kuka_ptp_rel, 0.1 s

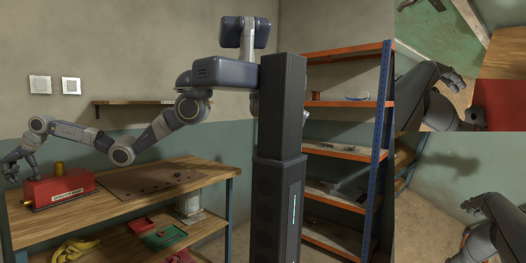R joints 95 50 -17 69 52 -104 -64, 230 -664 113, 0 0 -100, 100 0 0, 96, tips 15 -12 123, 21 106 124, 4 106 125, -13 107 122, -28 104 102. L joints 35 62 19 45 -16 -69 -1, 568 632 109, -1 -1 -100, -68 -73 2, 67, tips 27 6 123, 24 -76 126, 7 -77 126, -10 -40 66, -22 -39 59. Torso joints 576. Base. Camera -487 698 398, 74 -66 -13, -67 -74 0

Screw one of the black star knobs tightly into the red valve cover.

R: PTP_REL {A1 -0.08, A2 -0.07, A3 -0.04, A4 0.24, A5 -0.05, A6 -0.02, A7 0.19}
L: PTP_REL {A1 -0.66, A2 0.52, A3 -0.31, A4 -1.28, A5 -0.55, A6 0.57, A7 1.30}
L: GRIP(45.4)
L: SET_thumb({thumb_x -2.0, thumb_y -4.2, thumb_z -0.5})
SET_base({forward -0.4, left -0.2, turn_left 0.08})
